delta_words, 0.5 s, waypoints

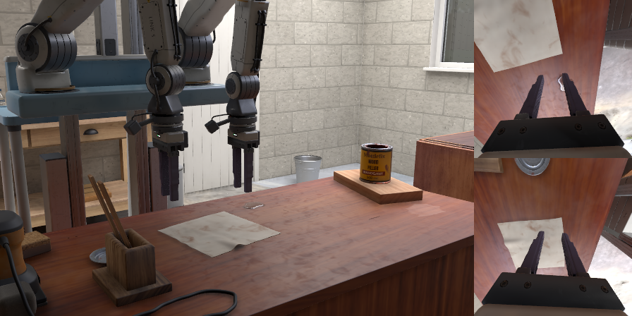R -148 310 1038, 0 100 0, -52 0 85, 36. L 13 332 1176, 0 100 0, -52 0 86, 38. Camera 403, 0 22 98, 100 0 0

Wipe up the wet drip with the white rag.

R left 12 down 40 away 1 ccw 11 L left 42 down 18 near 19 ccw 11
